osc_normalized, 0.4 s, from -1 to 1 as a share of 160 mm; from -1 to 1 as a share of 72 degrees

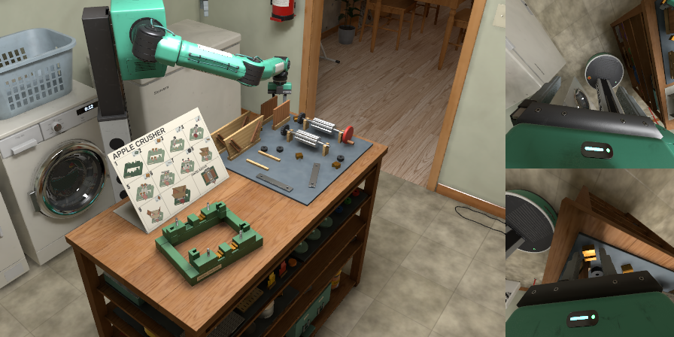R 645 -29 34, -6 -21 -98, 97 -25 -1, 37. L 352 281 429, -1 0 -100, 0 -100 0, 110. Base. Camera 69 -2018 1138, 18 80 -58, 98 -22 0

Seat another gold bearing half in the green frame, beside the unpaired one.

[-0.001, 0.003, -0.001, -0.001, 0.001, 0.000, 0.79, 0.000, 0.000, 0.000, 0.000, 0.000, 0.000, -1.00, 0.000, 0.000, 0.000]
